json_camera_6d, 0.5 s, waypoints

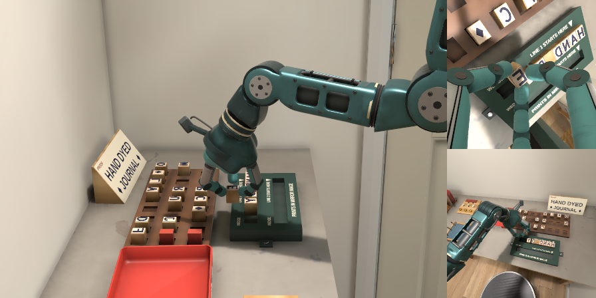R 17 66 1218, 4 62 79, 88 -40 27, 21, tips 0 -21 152, 13 7 150, -18 10 152. Camera 601, -3 -93 -37
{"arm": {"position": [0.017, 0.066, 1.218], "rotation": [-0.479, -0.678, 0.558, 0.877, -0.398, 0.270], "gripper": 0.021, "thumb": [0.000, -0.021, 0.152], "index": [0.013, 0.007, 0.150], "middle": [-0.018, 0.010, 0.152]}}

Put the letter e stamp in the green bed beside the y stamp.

{"arm": {"position": [0.048, 0.078, 1.221], "rotation": [-0.479, -0.678, 0.558, 0.877, -0.401, 0.266], "gripper": 0.006, "thumb": [0.000, -0.016, 0.150], "index": [0.012, 0.008, 0.150], "middle": [-0.011, 0.007, 0.150]}}
